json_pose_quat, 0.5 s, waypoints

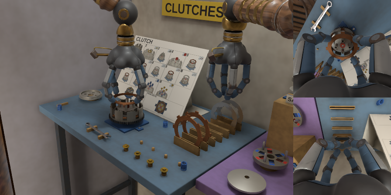R 794 -109 963, 0 -1 -100, 87 49 0, 23, tips 0 -21 179, 22 0 179, 0 22 179, -22 0 179. L 652 211 937, 0 0 -100, 27 96 0, 97, tips 0 58 178, 59 0 179, 0 -59 179, -61 0 179. Base. Camera -146 -354 1307, 80 48 -36, 52 -86 1
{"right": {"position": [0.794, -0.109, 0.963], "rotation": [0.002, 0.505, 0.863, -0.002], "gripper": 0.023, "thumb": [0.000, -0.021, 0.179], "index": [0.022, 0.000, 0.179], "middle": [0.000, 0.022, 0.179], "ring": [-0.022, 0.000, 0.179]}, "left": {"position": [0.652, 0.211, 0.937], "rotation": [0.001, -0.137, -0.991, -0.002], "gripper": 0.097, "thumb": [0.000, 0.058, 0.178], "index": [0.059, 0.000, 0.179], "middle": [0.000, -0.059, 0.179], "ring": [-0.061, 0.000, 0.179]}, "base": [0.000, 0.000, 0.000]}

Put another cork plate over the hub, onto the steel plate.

{"right": {"position": [0.795, -0.110, 0.927], "rotation": [0.001, 0.508, 0.861, -0.003], "gripper": 0.025, "thumb": [0.000, -0.022, 0.179], "index": [0.023, 0.000, 0.179], "middle": [0.000, 0.023, 0.179], "ring": [-0.023, 0.000, 0.178]}, "left": {"position": [0.653, 0.210, 0.911], "rotation": [-0.001, -0.140, -0.990, 0.001], "gripper": 0.082, "thumb": [0.000, 0.038, 0.173], "index": [0.028, 0.000, 0.169], "middle": [0.000, -0.028, 0.169], "ring": [-0.028, 0.000, 0.169]}}
